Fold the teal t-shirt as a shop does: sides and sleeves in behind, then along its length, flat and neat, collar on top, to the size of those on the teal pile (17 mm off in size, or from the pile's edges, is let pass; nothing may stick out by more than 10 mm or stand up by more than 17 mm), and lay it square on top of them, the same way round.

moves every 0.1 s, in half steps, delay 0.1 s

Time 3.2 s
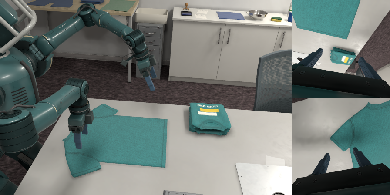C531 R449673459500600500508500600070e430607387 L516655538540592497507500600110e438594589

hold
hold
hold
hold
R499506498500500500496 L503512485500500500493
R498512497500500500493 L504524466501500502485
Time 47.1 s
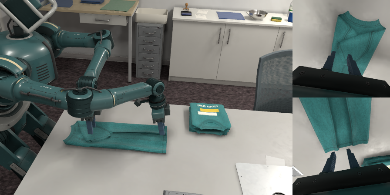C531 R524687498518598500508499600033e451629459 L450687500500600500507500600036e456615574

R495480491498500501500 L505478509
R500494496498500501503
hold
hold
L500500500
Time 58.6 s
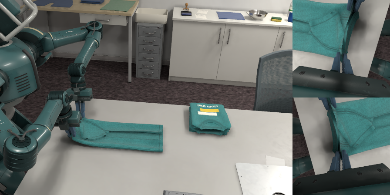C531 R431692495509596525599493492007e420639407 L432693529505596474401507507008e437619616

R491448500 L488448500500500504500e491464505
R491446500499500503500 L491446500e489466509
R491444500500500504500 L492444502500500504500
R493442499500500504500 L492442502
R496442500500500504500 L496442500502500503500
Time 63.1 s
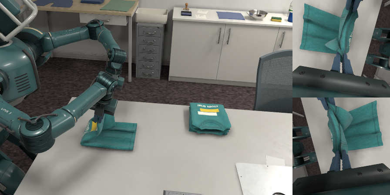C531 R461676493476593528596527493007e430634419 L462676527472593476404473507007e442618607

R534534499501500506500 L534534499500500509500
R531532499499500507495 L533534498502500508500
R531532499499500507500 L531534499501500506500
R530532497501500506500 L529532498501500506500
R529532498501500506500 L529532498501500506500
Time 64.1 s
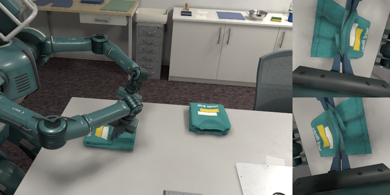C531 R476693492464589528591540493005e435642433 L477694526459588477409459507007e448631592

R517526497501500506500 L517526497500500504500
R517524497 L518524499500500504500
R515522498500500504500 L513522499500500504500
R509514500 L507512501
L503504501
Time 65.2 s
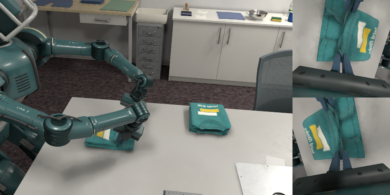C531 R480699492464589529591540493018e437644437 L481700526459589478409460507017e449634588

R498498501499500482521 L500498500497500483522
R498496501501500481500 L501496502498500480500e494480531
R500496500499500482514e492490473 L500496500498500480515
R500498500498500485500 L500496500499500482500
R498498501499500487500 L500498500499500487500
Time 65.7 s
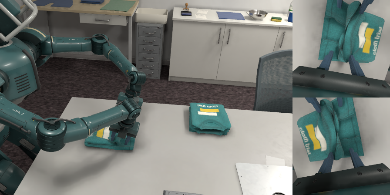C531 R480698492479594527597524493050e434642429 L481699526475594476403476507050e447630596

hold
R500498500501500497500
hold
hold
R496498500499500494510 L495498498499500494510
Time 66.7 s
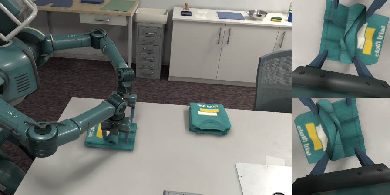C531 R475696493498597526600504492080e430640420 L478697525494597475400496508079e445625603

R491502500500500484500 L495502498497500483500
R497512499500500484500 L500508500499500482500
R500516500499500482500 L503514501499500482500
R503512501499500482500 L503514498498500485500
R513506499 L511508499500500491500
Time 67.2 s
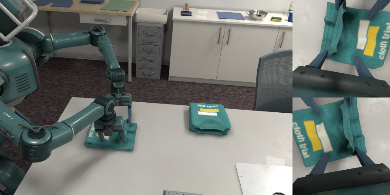C531 R474699493514596525599487492080e427641416 L478699525510596473401512507079e443624606

R524502498 L521502500
R530500499 L526500497
R531500499 L526500497
R530500497 L524500498e505496488
R530498497499500498500 L527500499
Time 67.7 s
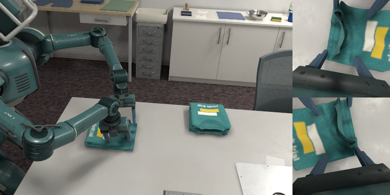C531 R482699492515596525599487492080e429641419 L484700525511596474401513508079e445625603

R529498498 L527498499
R530500499 L525500500
R531500499 L524500498
R530500497 L526500497
R527500499 L526500497
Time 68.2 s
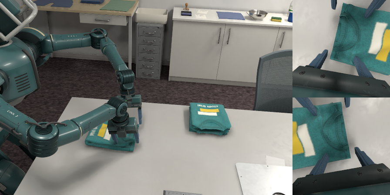C531 R490699491515596525599486492080e431641423 L491700524511596474401513508079e446626600

R524500498 L524500498
R524500498 L524502498
R524502498 L525502500
R524502498 L524502498
R523502501 L524500498
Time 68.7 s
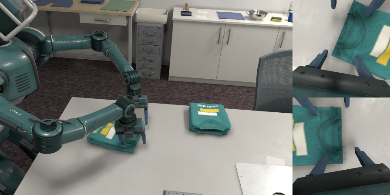C531 R497699491515596525599486492080e433641427 L498700524511596474401513508079e447628596

R525500500 L524500498
R524500498 L524502498
R524500498 L522502499
R522500499 L521500500
R512488500501500502500 L512488498499500503500
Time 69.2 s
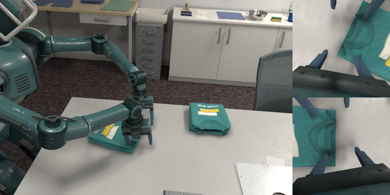C531 R503699491515596525599487493080e435641432 L504700523511596474401513507079e448629592

R502476499501500506500 L502476499501500506500
R496466500500500509500 L494464501500500509500
R491464500499500510500 L491462500500500509500
R493466499500500509500 L494466501500500509500
R496472500500500509500 L496470500500500509500
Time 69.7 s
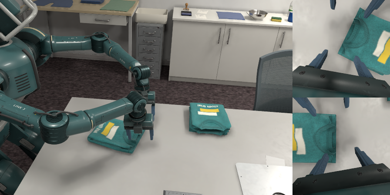C531 R502691490508596525600494492080e437637434 L503692523504596474400506508079e449626590

R498482501 L497484499
hold
hold
hold
hold
R490506499501504502497 L496504500501504502497
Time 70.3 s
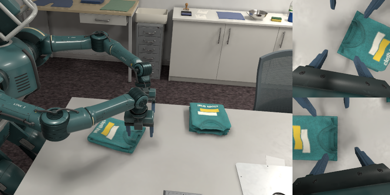C531 R502689491505597525600496493080e437636435 L503690523501597474400503508079e449625590

R483508498500508504493 L492506498500508504493
R478510498501510506500 L491510496501510506500
R472512500502512508496 L489512497501512506497
R469514499502514508500 L489514497502514508500
R469514499502514508497 L488514495502514508496
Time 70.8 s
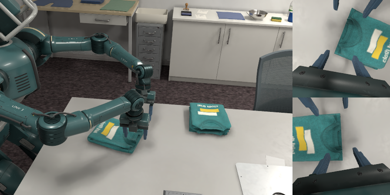C531 R495692490503596526598502482069e435638430 L500692523493597475402498518069e449627587

R469514499502514508500 L488514495502514508500
R471514498502514508496 L489512497501512506497
R475512500501510506500 L489510497501510506500
R479508500500508504500 L493508499500508504500
R488504500 L496506500499506503500
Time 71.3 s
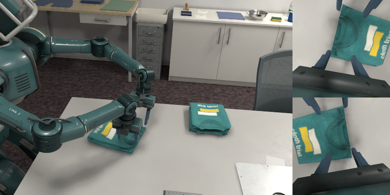C531 R488695490500596527596508471062e433640425 L497696522485596478404492528062e450630583

hold
hold
hold
R500506500501500502500 L499504498
R500512500 L501510497
R502516499502500499500 L501516497498498501500
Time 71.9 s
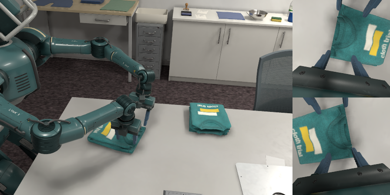C531 R488696490499596528595509471062e432641425 L497697521484596477405491529062e450631583

R502518499 L499518498
R501520497502498499500 L498520497
R499522498 L498522497498500501500
R499522498502500499500 L500522496498498501500
R502520499502500499500 L501518497497498499500
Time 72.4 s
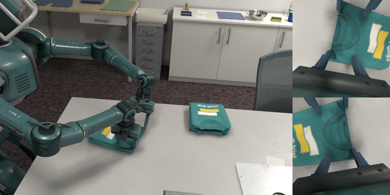C531 R488702490500596529596509472062e431644425 L497702521484596476404491528062e450634582

R502516499 L499516498
R500514500502498499500 L500514500498500501500
hold
L499504498
hold
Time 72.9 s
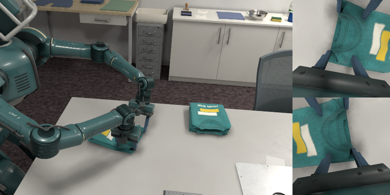C531 R488704490501595530596508473062e431645425 L497705520484595474404491528062e450636582

L500504500
hold
R499508498501500502500
R499506498501500506500 L500504500500500504500
R500506500502500508494 L500504500502500508493
R497508499501500506500 L496506500
R494508501500502504490 L494506501502500503492
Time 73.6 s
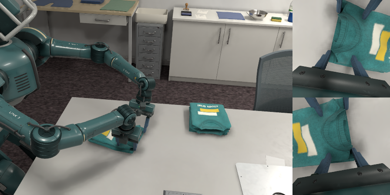C531 R488704489498595532596511473057e431645425 L497705520481595475405488528055e450636580

R490508503500500504500 L493506504502500503500
R491508500501500506493 L492506502502500503495
R489508501501500506500 L492504502501500506500
R492508502501500506495 L493504504501500506494
R492508502501500506500 L492506502503500505500
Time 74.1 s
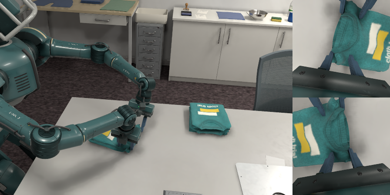C531 R486704490496595532595514473040e431645425 L495705521479595475405485527040e450636580

R490508503499500507493 L492506502503500505494
R489508501500500509500 L492506502501500506500
R491506500502500508495 L492504502501500506495
R492508502502500508500 L492504502502500508500
R490508503500500509494 L492504502503500510494
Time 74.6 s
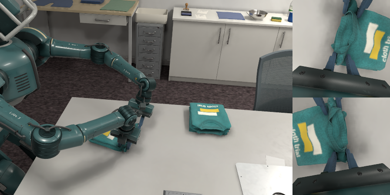C531 R485704490491594534594519473028e431646426 L493705521474594477406481527028e450637579

R490508503501500511500 L493506504503500510500
R492506502502500512494 L493506504503500510494
R492508502 L492506502502500508500
R492508502501498506493 L494506501503500505493
R489508501 L493504504
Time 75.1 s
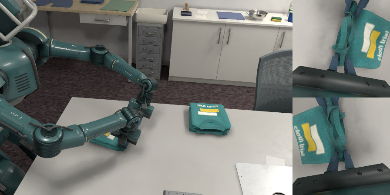C531 R483704491484592535593526473013e432646427 L492705522467592478407473526014e450637576

R491508500 L493506504
hold
R496508500
R496508500499500503496 L499506503501502502495
hold
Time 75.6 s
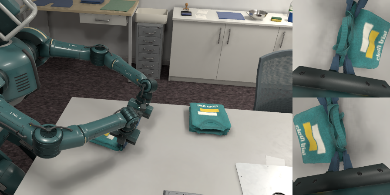C531 R482704491483592536593527474010e432646427 L491704522467592479408472526011e450637576

L501506502502500499500
hold
R498508501500500500495 L502506503502500499495
R498508501500500500495
hold
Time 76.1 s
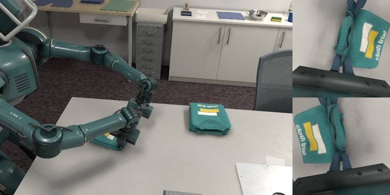C531 R482704491483592536593527474008e432647427 L490704522466592479408472527009e450637576

hold
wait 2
R496496500498500501500 L497496502
R494482501 L493484504
R492474502 L491476505499500498500
R490470506 L490470503499500498500
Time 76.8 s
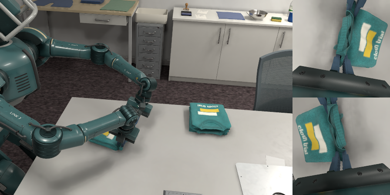C531 R481701491483592535593527473008e432645426 L489701522467592479408473527009e450635580

R487468505499500498500 L490468503
R486466503e496478484 L488466502499500498500
R486464503 L486464503e497468527
R484462504499500498500 L482462505499500498500e499468526
R482462505 L481460506499500498500e494476531
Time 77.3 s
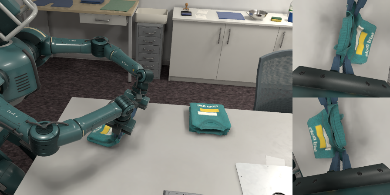C531 R477691493485593534593525473008e431640423 L486692523469593479407475527009e449628587

R478462506501498497500 L478460506499498498500
R476460507500498496500 L475460505500498496500
R473460506 L472460507500500496500
R469460506498498497500 L468462509498498497500
R466462505499498494500 L465462508497498495500
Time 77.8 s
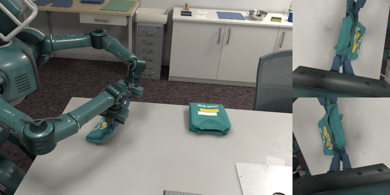C531 R470680494488593534594521474008e430635419 L478681525473593477406479526009e447622596

R464462506499496494500 L463460507499498494500
R463462504499496494500 L462462505499496494500
R463464504499496494500 L460464506499494494500
R463464504499494494500 L457464506499494494500
R462464505497492495500 L455464505499494494500
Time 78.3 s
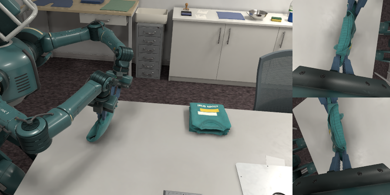C531 R461670496494595532596514477008e427630415 L468670527480595475404485522009e442616606

R463466504497492495500 L456466507498494492500
R467466502498492492500 L457466506498492492500
R466468501499492494500 L459466505499492494500e480474525
R469468501499492494500 L462468501499492494500e481472520
R470466501499492494500 L463468500499492494500
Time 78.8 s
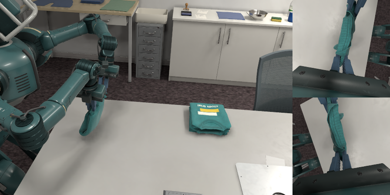C531 R451660497498595530598508484008e426625413 L456661528489595472402493516009e437609614

R475468500499492494500 L467468502499492494500
R478468498500492496500 L470468501500492496500
R481470499500492496500 L474468499500492496500
R483470498500492496500 L477470499500494496500
R486472499500494496500 L479472500498494497500
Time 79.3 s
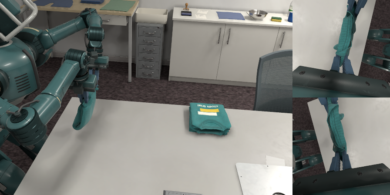C531 R445652497500596529600502491008e425621412 L448652528495596471400498509009e433604617

R487472498500494496500 L483472498498494497500
R489476497 L485474497501496497500
R492480498499496498500 L487480498501496497500
R497488499 L493488499
R498496501
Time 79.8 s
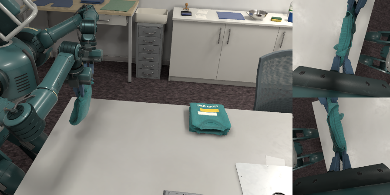C531 R443646496502596529600500494008e424618412 L444646528499596471400500505009e431601617

R500500500e497492499 L500500500
hold
hold
hold
hold
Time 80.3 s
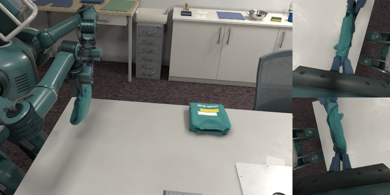C531 R443646496501596529600500494008e424617412 L444646528498596471400500505009e431601617

hold
hold
hold
hold
hold
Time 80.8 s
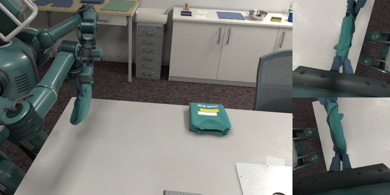C531 R443646496502596529600500494008e424617412 L444646528498596471400500505009e431601617

hold
hold
hold
hold
hold
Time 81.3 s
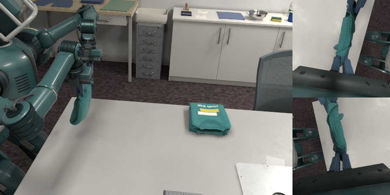C531 R443646496501596529600500494008e424617412 L444646528498596471400500505009e431601617

hold
hold
hold
hold
hold
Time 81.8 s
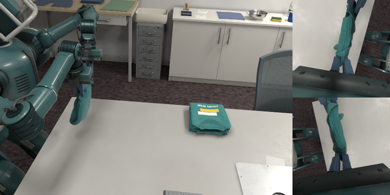C531 R443646496501596529600500494008e424617412 L444646528498596471400500505009e431601617

B498501500
B490503500
B477507500
B463512500
B453515500
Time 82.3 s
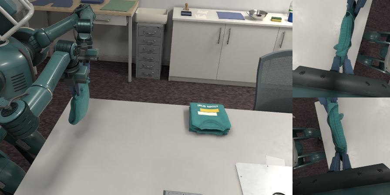C531 R434646500501596529600500495008e415617415 L436646531498596471400500505009e423601621

B447517500
B444517500
B445517500
B450516500
B458513500
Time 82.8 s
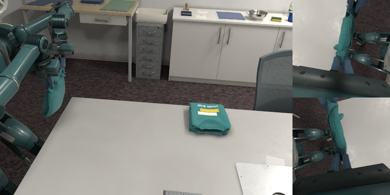C531 R405645511502596529600500494008e387617427 L406646543499596471400500505009e394601632

B469510501
B482506501
hold
B501503499
B501508499
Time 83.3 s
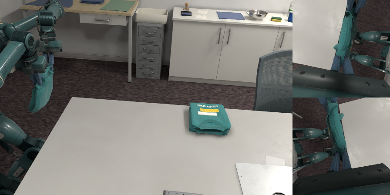C531 R397646515502596529600500495008e378617431 L398646547498596471400500505009e385601637

B500513500
B499518501
B500522500
B500526500
B500529500
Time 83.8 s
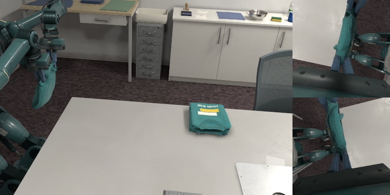C531 R398646525501596529600500495008e379617441 L399646557498596471400500505009e386601647

B499531500
B499533500
B500536500
B500537500
B500537500
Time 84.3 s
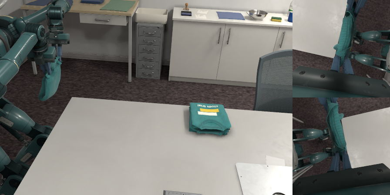C531 R399646544501596529600500495008e380617460 L400646576498596471400500505009e387601665

B500536500
B500535500
B500534500
B500532500
B500530500
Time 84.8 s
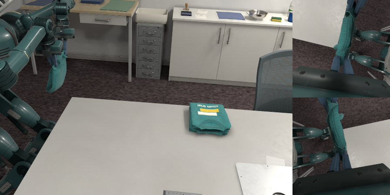C531 R400646563501596529600500495008e382617479 L402646595498596471400500505009e389601685

B500527500
B500523501
B500519501
B500514500
B500510499
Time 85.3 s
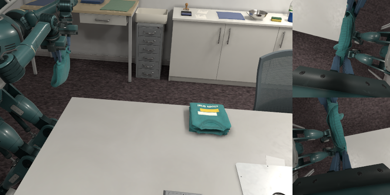C531 R401646576501596529600500495008e383617491 L402646607498596471400500505009e389601697

B500505500
B500502499
B500502497
B500504493
B500507489
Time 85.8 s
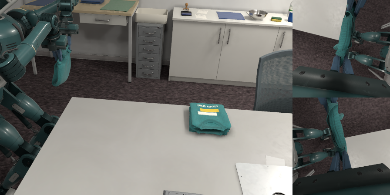C531 R401646577502596529600500494008e382617492 L403646608498596471400500506009e391601698

B500510486
L500500500 B500512482
B500514479
B501516475
B501518472
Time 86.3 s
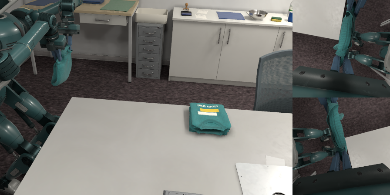C531 R400646577504596529599500486008e374617495 L404646608496596471401500513009e398601699

B501520468
B500523465
B501525462
B501526460
B501527457
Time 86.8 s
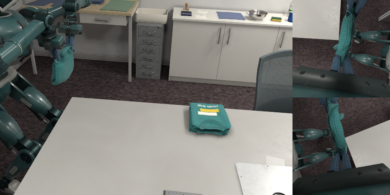C531 R398646578508596528596500473008e362617500 L406646609492596472404500526009e413601699

B501530454
B501531452
B502533449
B502534448
B502535446
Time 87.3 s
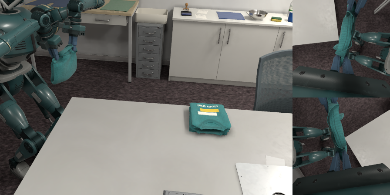C531 R396646580513596526590500456008e345617510 L410646608487596474410500544009e433601696

B502536444
B502537442
B502537442
B502538441
L500500500500502500500 B502539439
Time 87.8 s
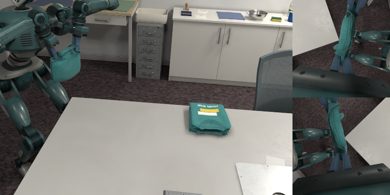C531 R394646582518596523578500437008e329617525 L413646607482596477422500562009e456601687

B502540439
B502540439
B502540438
B502540438
B502539438
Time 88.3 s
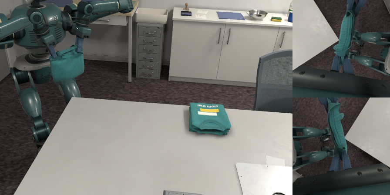C531 R392646586523596518561500421008e316617546 L417646605477596482439500579009e477601673

B503539439
B503539440
B502539440
B502537442
B502537442
